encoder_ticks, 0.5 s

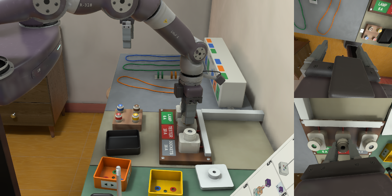R joints -25 74 8 51 -1 47 -168, 550 35 79, 0 -1 -100, 22 -98 1, 35. L joints 20 10 27 118 0 25 -20, 341 293 236, 0 0 -100, 0 -100 0, 94. Torso joints 806. Base. Camera 453 -812 620, -3 87 -49, 100 4 1
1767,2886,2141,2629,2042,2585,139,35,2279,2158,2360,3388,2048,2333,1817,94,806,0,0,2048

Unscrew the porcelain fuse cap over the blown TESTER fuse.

1769,2888,2141,2627,2046,2582,151,50,2279,2159,2360,3388,2048,2332,1816,94,807,0,0,2048
